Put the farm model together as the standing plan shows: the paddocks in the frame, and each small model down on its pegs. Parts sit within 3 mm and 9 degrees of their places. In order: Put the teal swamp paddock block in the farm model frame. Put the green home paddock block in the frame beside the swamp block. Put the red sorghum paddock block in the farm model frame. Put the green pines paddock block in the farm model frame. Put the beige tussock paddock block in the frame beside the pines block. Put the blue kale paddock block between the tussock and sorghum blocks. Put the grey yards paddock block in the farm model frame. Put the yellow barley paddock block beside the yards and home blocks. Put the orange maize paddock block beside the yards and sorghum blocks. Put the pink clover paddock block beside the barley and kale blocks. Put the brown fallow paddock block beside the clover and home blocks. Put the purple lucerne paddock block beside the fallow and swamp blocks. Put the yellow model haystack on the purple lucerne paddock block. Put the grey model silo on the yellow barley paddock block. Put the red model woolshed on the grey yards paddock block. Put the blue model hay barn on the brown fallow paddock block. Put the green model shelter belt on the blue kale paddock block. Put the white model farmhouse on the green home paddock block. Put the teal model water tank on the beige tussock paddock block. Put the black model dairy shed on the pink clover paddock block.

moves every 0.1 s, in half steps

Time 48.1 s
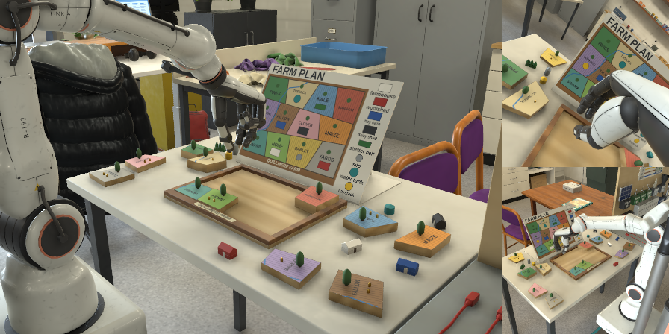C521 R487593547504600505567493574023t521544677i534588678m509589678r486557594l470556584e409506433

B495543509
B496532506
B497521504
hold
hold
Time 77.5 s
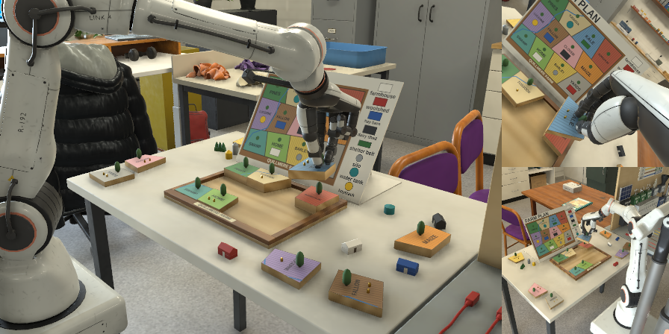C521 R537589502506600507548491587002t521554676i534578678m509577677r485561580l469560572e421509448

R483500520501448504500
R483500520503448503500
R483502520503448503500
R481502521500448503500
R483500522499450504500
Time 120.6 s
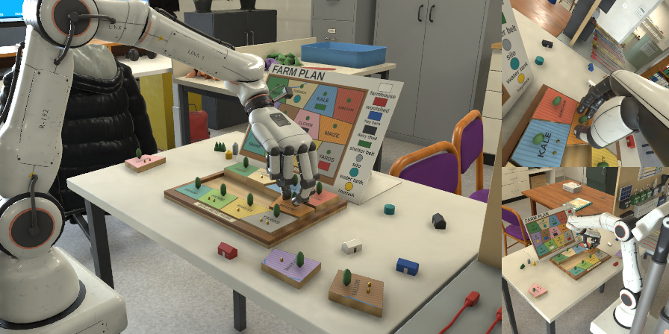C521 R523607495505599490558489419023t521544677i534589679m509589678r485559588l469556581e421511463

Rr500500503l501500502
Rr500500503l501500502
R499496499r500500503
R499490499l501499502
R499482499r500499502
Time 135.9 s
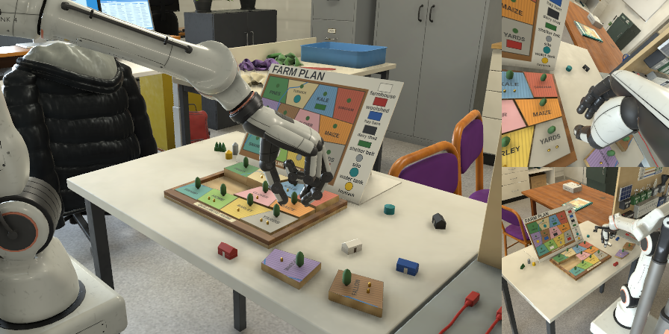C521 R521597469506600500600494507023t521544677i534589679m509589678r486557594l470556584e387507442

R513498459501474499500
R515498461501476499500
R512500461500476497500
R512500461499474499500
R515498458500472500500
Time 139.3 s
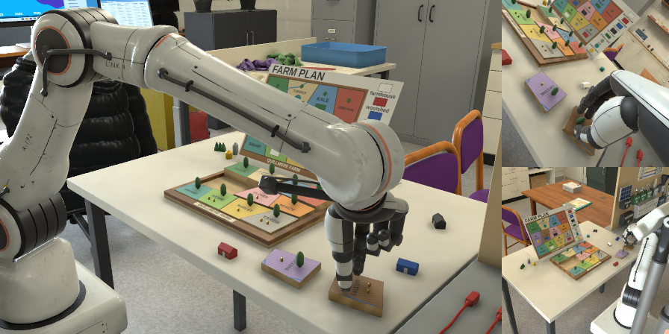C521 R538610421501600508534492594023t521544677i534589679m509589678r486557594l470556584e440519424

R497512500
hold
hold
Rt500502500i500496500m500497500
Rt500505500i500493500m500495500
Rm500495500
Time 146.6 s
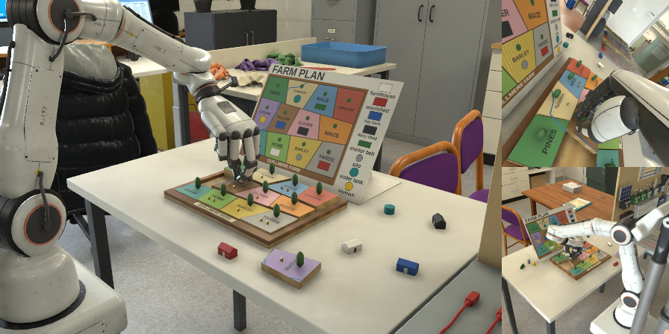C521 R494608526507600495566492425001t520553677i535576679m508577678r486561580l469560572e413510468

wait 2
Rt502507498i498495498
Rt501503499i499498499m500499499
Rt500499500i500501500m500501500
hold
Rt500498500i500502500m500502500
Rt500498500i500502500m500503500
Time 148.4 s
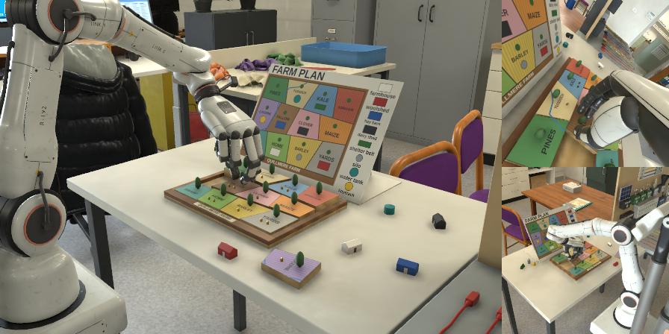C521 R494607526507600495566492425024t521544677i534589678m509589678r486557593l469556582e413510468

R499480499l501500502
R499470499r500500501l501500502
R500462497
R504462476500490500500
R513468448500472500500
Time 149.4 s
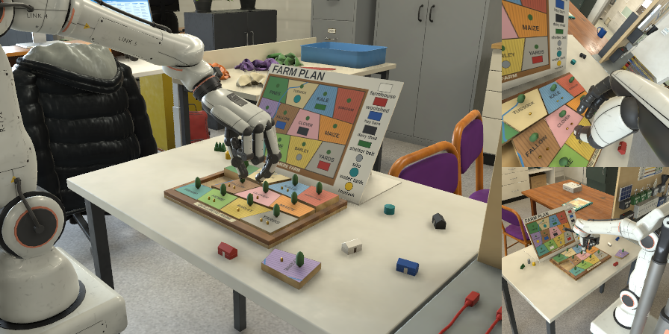C521 R501597501507600498593493463024t521544677i534589678m509589678r486557594l470556584e393506440

R524498407500452497500
R522498420500458497500
R519498434500466497500
R516498445500472497500
R515498446499474496500
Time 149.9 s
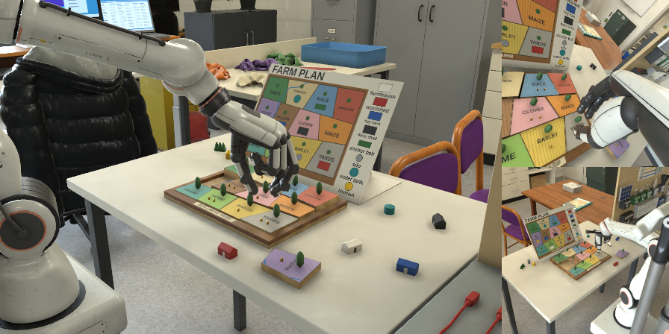C521 R506597483507600501600493498024t521544677i534589678m509589678r486557594l470556584e377509436

R513498451499476496500
R512498455500478497500
R513498456501480499500
R513500456499480499500
R513500456499478499500
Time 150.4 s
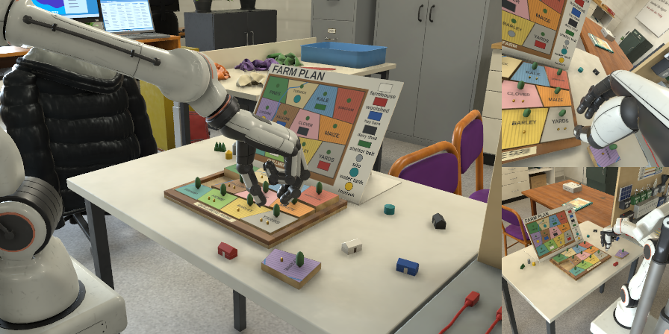C521 R510597469508600503597492522024t521544677i534589678m509589678r486557594l470556584e375509441

R513500456500478500500
R515500455500476500500
R515500455499476499500
R515498452499474499500
R518498441499470499500
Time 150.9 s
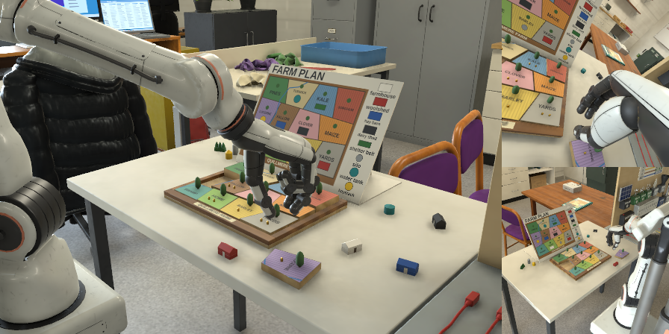C521 R514597457507600504589492544024t521544677i534589678m509589678r486557594l470556584e383507446

R521500432500466500500
R522504428500462500500
R523508427499460501500
R519514437499466501500
R512522458499480501500
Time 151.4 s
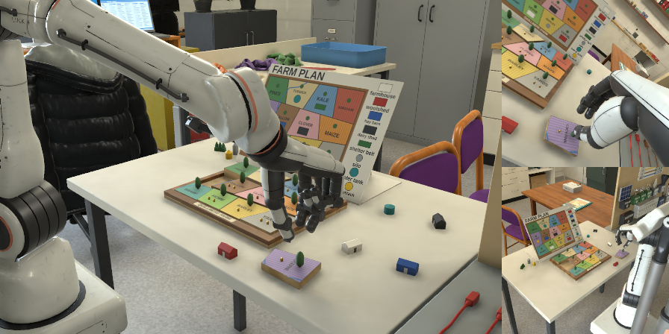C521 R520598438506600507569491572024t521544677i534589678m509589678r486557594l470556584e404506442

R506522480499490501500
hold
hold
hold
hold
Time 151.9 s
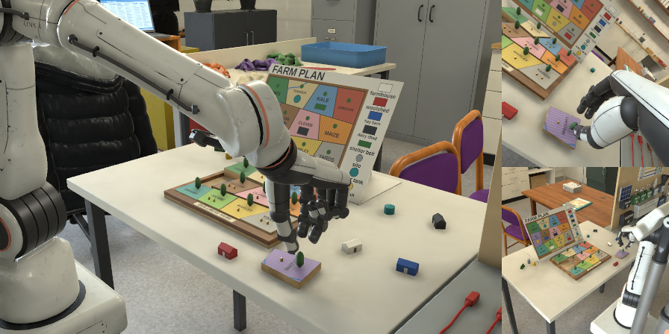C521 R520601436505600507566492575024t521544677i534589678m509589678r486557594l470556584e408507440

hold
R497500503
hold
R499500501
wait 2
R499522499
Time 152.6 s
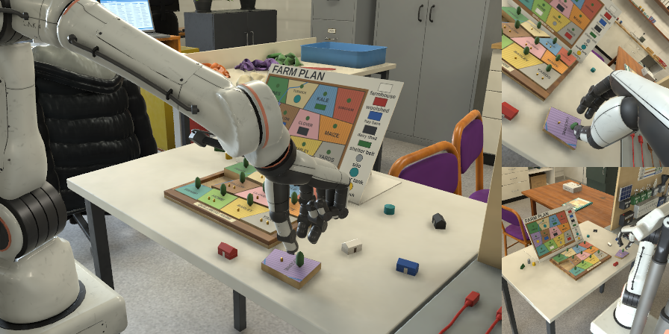C521 R520602436505600506566492575024t521544677i534589678m509589678r486557594l470556584e408507440

R500542497
R500544497
R500534500
R499520501
hold
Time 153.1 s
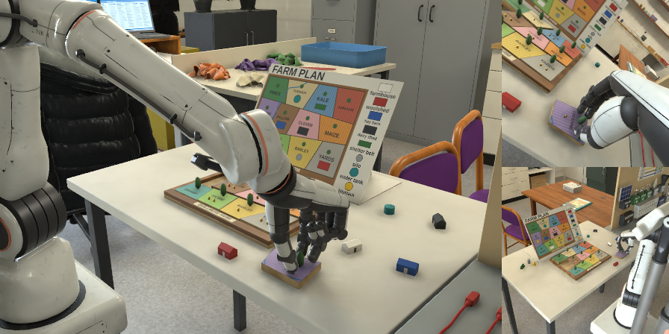C521 R520611435505600507566492575023t521544677i534589678m509589678r486557594l470556584e412507439

hold
Rt500504500i500498500m500497500
Rt500506500i500496500m500494500
Rt500506499i500496500
R500500500500500500500t500506499i500495500m500494499
R500500500t500505500i500495500m500494500
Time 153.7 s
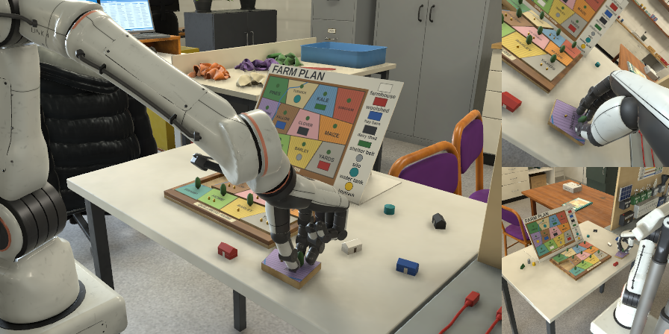C521 R520611435505600506566492575012t521550676i534584678m509583678r486557594l470556584e412507439

Ri500495500m500495500
Rt500499500i500495500m500495500
Ri500495500m500499500
Rt500504499i499499500m499498499r500500499
Rt501510498i499500499m499498499r500500497l500500498
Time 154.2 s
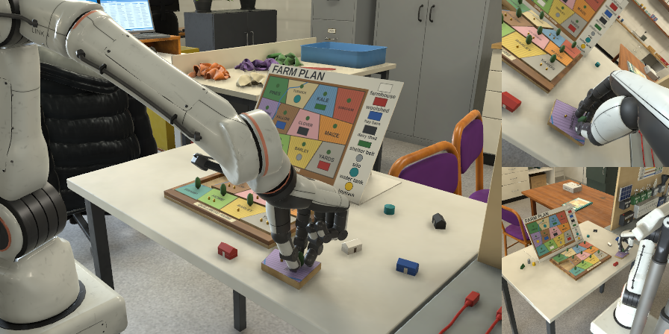C521 R520611435505600506566492575006t521551677i534578679m509577678r486557594l470556584e412507439

Rt501512497i499499498m500497498r500500496l500500496
Rt501508498r500500496l501501496
R499494501i499495498r500500496l501501496
R499474501r500500496l501501497
R499450501t500506498r499500496l500501497
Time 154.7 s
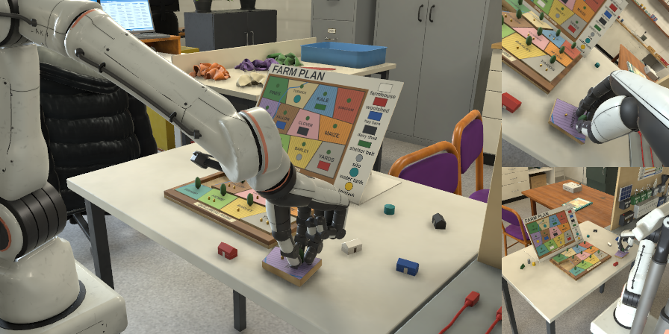C521 R520609435505600506566492575003t522555676i534581678m509577677r486557588l470557578e411507439

R497426508500496500500i499495499r499501496l500501497
R491414523500492500500r500501496l500501497
R480434551499482501500t500508498i499494499m499496499r500501496l500501497
R469462577499470501500t500509497i499494498r500501497l500501497
R465486593501464501500r500501497
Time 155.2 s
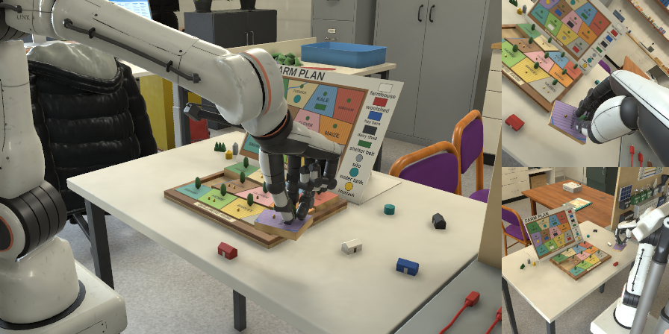C521 R516592445505600506555493583002t521555676i534580678m508576678r486558582l469559574e404506443

R465494599501464501500r499502498
R464500597501464501500i498494498
R464500597503464503500
R464500597503464503500
R464500597501464501500
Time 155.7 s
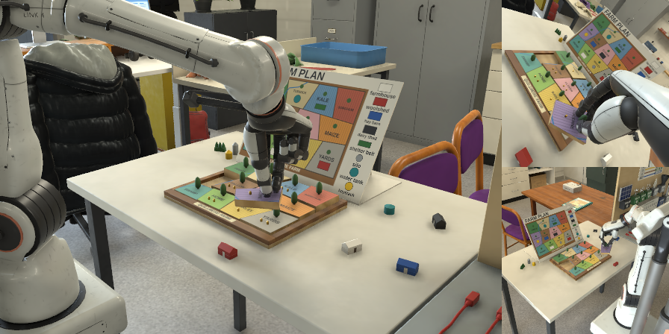C521 R506591472502600506525494597002t521555676i534580678m508576678r485560580l469559573e402506444

R462500599503462500500
R462500599504462501500
R464500597504464501500
R464500597503464503500
R464500597503464503500
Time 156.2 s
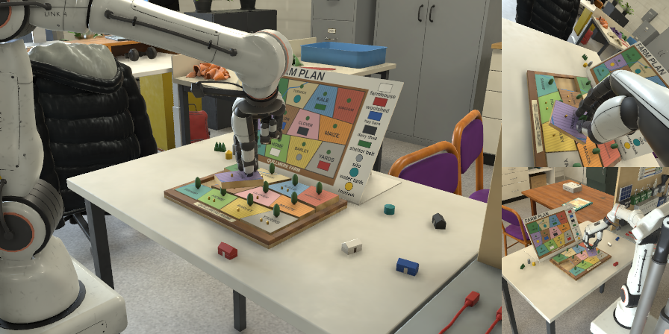C521 R496591498499600506490494599002t521555676i534580678m508576678r485560580l469559573e406506446

R462500596504464501500
R462500596503464500500
R464500597503464500500
R462500599504464501500
R465504593504466501500
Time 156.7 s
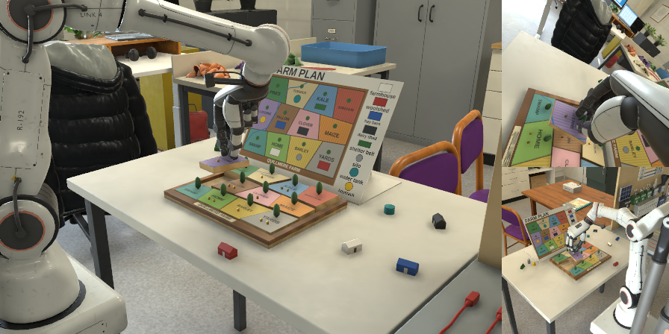C521 R486591525497600505457494590002t521555676i534580678m508576678r485560580l469559573e415508452

R471522576504472501500
R477540556501480501500
R487544532501490501500
R496536510503496500500
R499518499
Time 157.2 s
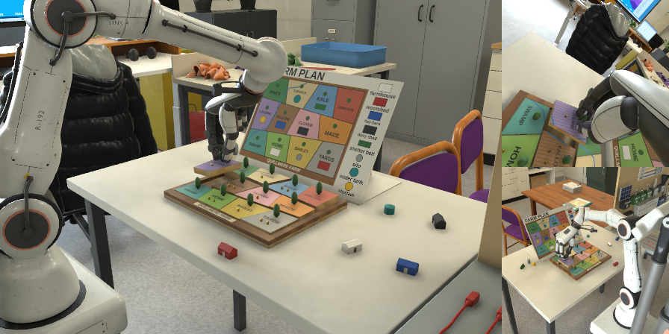C521 R481600538495600505443494582001t521555676i534580678m508576678r485560580l469559573e422511459

R499504499
Rt501508498i498493498r500502499
hold
hold
hold
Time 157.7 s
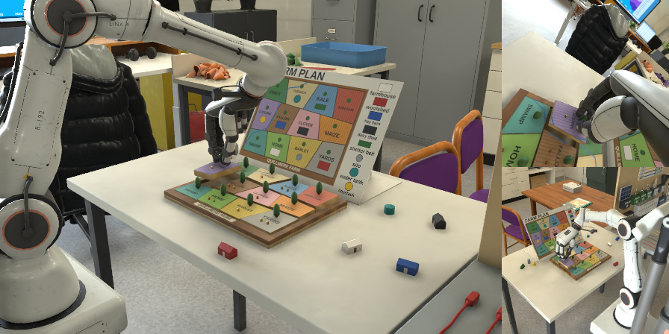C521 R481601538496600506443493582002t521555676i533580678m508576678r486561579l469559572e422511459

R500498497
hold
Rt500506499i499494498m501499500
hold
hold
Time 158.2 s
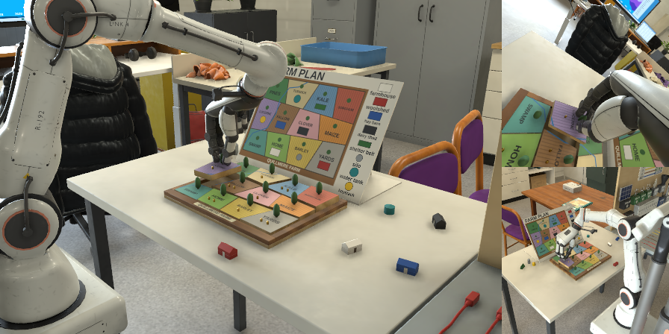C521 R482601538495600506443493582002t521554677i534580678m509576678r486561579l469559572e422511459

hold
R499498499497504503500
R499500499493510504500
R500500500491510503500t501507498m500498499
R500500500493508501500
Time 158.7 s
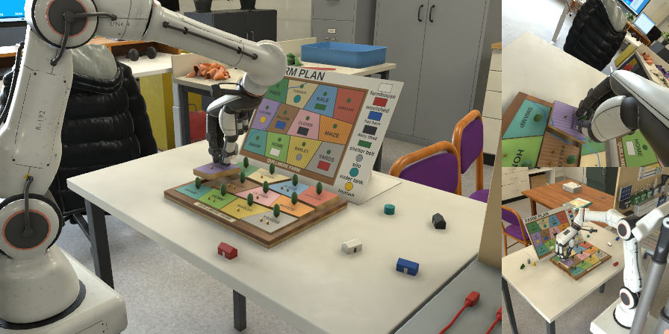C521 R481601537493600502447495585002t521554677i534580678m509576678r486561579l469559572e423511459

R500502500496506501500t501507497
R499506499
R500508497i498493497
R501510499t501508498
R501510499
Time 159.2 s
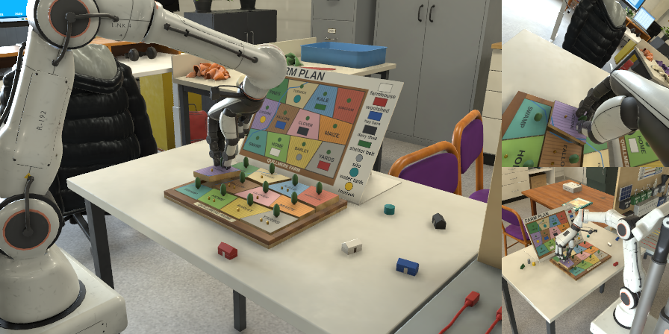C521 R482604538493600500450496586002t521554676i534579678m509576678r486561579l469559572e423511459

R501510499
R503510497m500498499
R503510497
R501510499
R500510497t501509498
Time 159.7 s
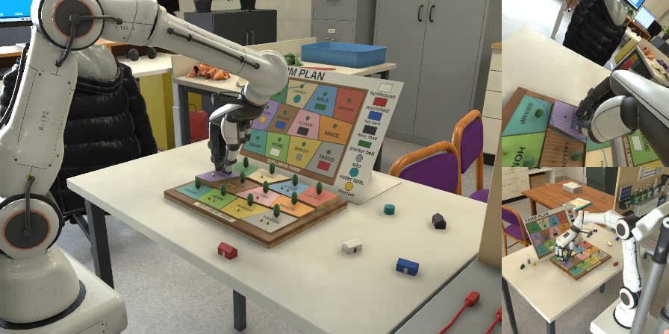C521 R482607537493600500450497586002t521554677i534579678m509576678r486561579l469559572e425511460

R497508497
R496508499
R497504500
R500502500
hold
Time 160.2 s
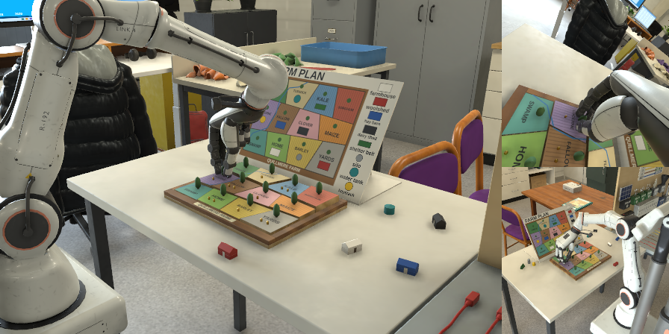C521 R482609537493600500450497586002t521555677i534579678m509576678r486561579l469559572e425512460

hold
Rt501507498i499495498
Rt500502499i500498499m500499499
Rt500499500i500501500m500501500
Rt500499500m500502500
Rt500498500i499502500m500502500
Rt500498500i500502500m500503500
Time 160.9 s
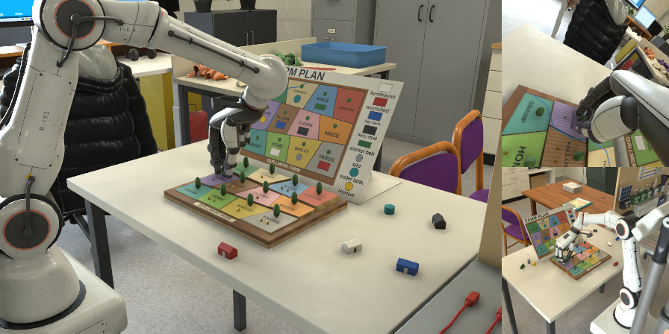C521 R482609537493600500450496586006t521552677i534582678m509578678r486561579l469559572e425512460

Rt500494500i500506500m500508500r500499502l500499502
Ri500507500m500510500r500500505l500500504
Ri500504500m500506500r500497508l500499505
Ri500499500r500499504l502496506
R499498499m500499500r500496506l501497507
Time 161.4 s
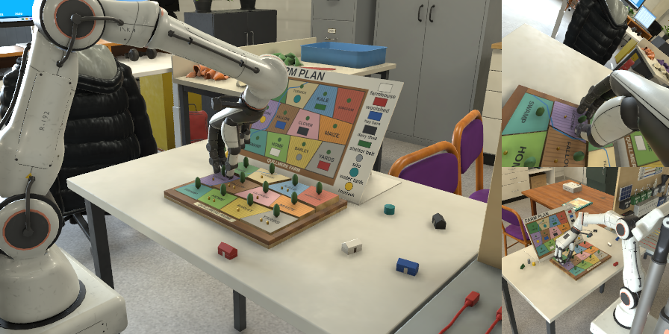C521 R482609537493600500450496586019t521547677i534588678m509587678r486559586l469557578e425512460

R499496499r500498507
R499494499r500498505
R499486499r500500503l501500502
R499478499
R499468499
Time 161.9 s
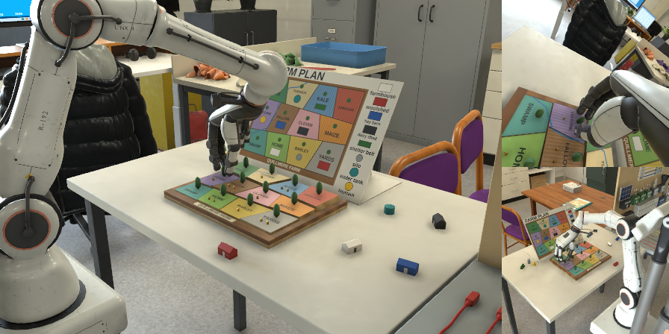C521 R482606537493600500450496586018t521547677i534586678m509586678r486557593l470555584e424511460

R499460499
R499458499
R499460499
R499464499
R500470497
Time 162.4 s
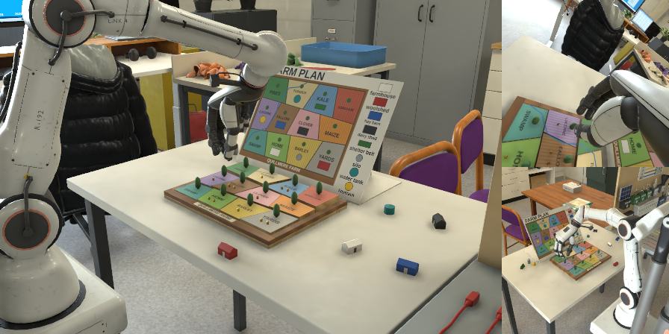C521 R482596537493600500450496586018t521547677i534586678m509586678r486557593l470555584e422510458

R499482499
R499494499
hold
hold
Rt500498500i500503501m500499500
Rt500486502i499519504m499492494
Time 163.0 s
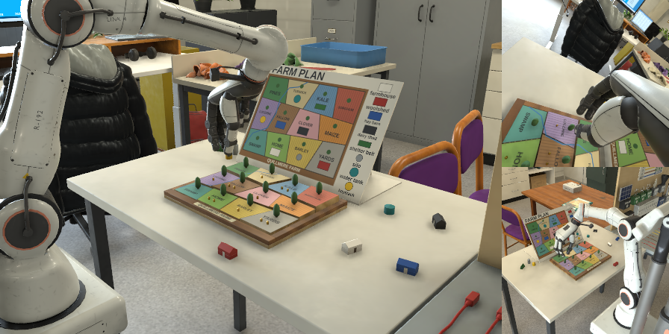C521 R482594537493600500450496586019t521546677i534587678m509586678r486557593l470555584e421510458

Rt500464503i496538504m498474466
Rt501451500i493550499m499478444
Rt501459497i489541494m501490444
Rt501472495i492523494m502499469
Rm501499488
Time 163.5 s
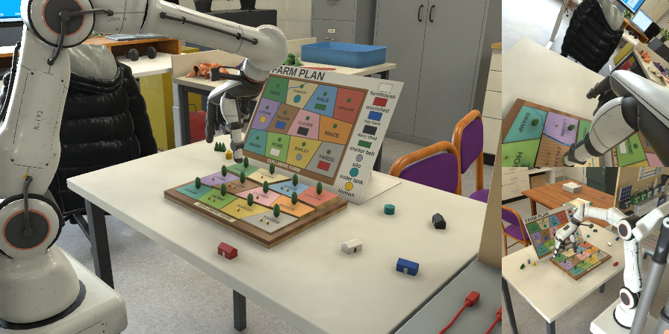C521 R482594537493600500450496586092t522491677i523646677m509562612r486557593l470555584e421510458

Rm500500494
hold
R499498501t499502501i499491502
R498498516501504496500t499508501i499486502
R498498530501508493500t500512501i500484501
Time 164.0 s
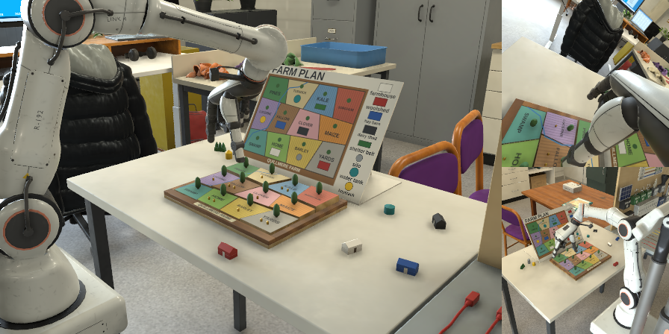C521 R482594538493600500450497587095t521485676i521642678m509562606r486557593l470555584e421510458

R497498537501510493500t500513501i500489500
R497498537504510493500i500490500
R497498537504510493500i500489500
R497496537504510493500t500503498i500489500
R497496540504510490500t500508500i500489500
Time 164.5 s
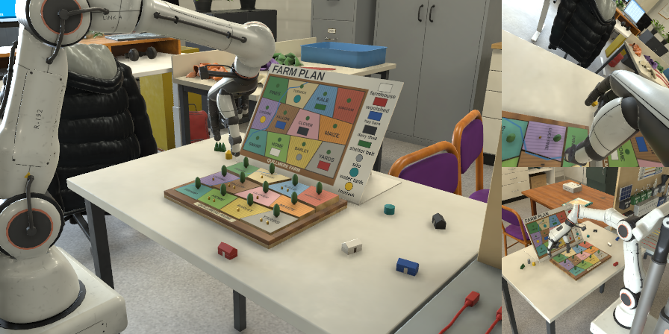C521 R482594550500600502459498591068t521501677i521619678m509562606r486557593l470555584e419510460

R497498540504510490500t500511500i500489500
R497498537504510493500t500511500i500488500
R497496537504510493500t500510500i500488500
R497496540503510492500t500510500i500487500
R497498540503510492500t500510500i500488500
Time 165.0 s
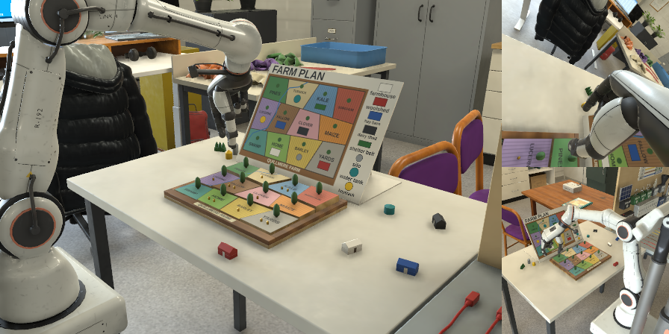C521 R482594561507600503468499595043t521517677i522601678m509562606r486557593l470555584e417510461

R497498537503510492500t500511500i500494500
R497498537504510490500t500511500i500496500
R497496540504510490500t500512500
R497496540503510492500t500512500
R497498540503510492500t500506499i500492498m500500499r500501499l500500499
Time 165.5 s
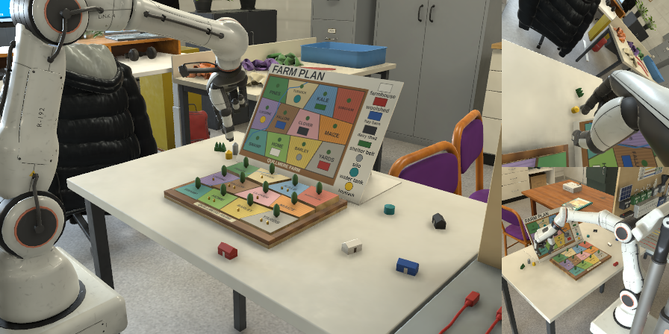C521 R482594572515599503477500597021t521535677i522594679m509562606r486557593l470555584e416510464

R497498537503510492500i499499500m500500499r500501500l501500500
R497498537503510492500t500502499i500498499
R497498540503508492500t500502500i500503500m500500501r500500501l500500501
R498504538501508493500i500502500
R498510535501510493500
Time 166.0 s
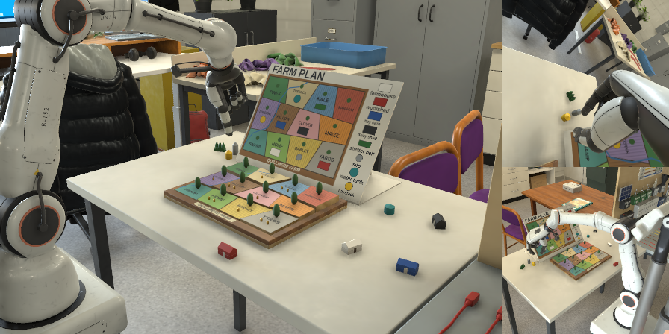C521 R482595583521598502486501599016t522539676i522592678m509562606r486557594l470555585e416511468

R497516531501508493500m499500500
R497524525501506493500
R497532517503504494500
R499536507i500501500
R500534503501502499500
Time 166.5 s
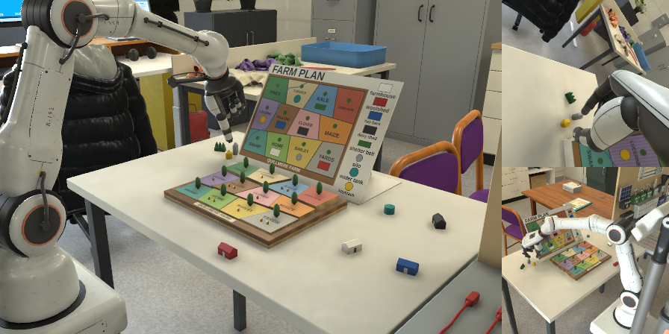C521 R482602589526597501491501600016t522540676i522592678m508562606r486557594l469556585e417513472

R500530500
R499516499
Ri501501500m499500500
hold
hold
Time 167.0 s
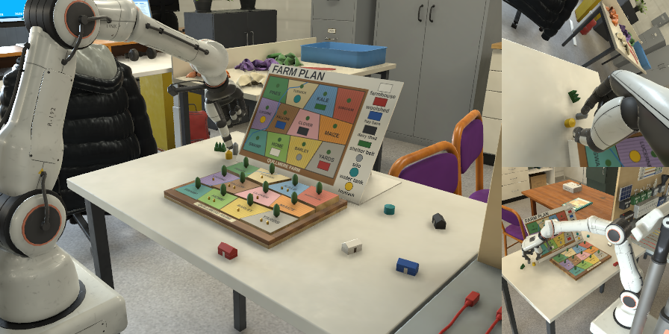C521 R482606589526597501492501600016t522540676i524593678m507562606r486557594l469556585e418513473

R499518496m499500499
R497538494
R499542496500498500500i501500500m499500500
R500530497m499500500
R500516497
